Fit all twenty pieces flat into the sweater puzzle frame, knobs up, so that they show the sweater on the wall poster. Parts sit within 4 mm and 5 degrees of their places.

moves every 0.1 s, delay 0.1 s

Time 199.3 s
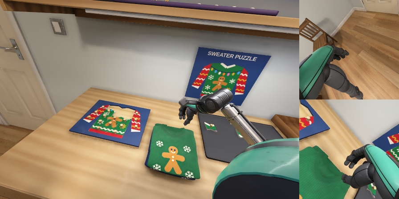C533 R552594355497600503489497599023t515528625i524565626m506565626r490540566l479539560e603582268 L358580205500600500585500448096t515512623i521394624m504394625r487393622l472396602e426588152 E466527

R565502478499514499500
R565502478498514499500
R566501478498514499500
R565501478499513499500e495499470
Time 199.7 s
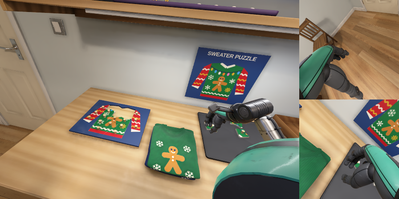C533 R579594346498600502509498600023t515528625i524565626m506565626r490540566l479539560e600587249 L358580205500600500585500448096t515512623i521394624m504394625r487393622l472396602e426588152 E466527

R565501478499513499500e496497474
R565501478499514500500e496497480
R565501479499514500500
R564501479499514499500
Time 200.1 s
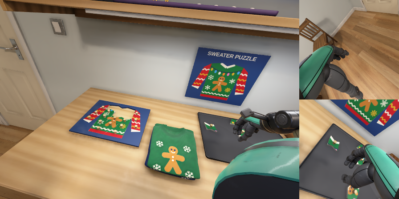C533 R606594337499600502528499596023t515528625i524565626m506565626r490540566l479539560e598586238 L358580205500600500585501448096t515512623i521394624m504394625r487393622l472396602e426588152 E466527

R564501478499514499500
R564502478499513499500
R564503479499513499500
R563505479499514499500
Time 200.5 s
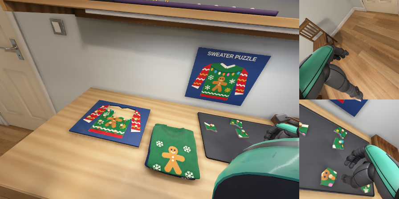C533 R634594328499600501547500589023t515528625i524565626m506565626r490540566l479539560e598585235 L358580205500600500585500448096t515512623i521394624m504394625r487393622l472396602e426588152 E466527

R560509480499513499500
R555513482500512499500
R544518485500510499500
R531522489500507499500
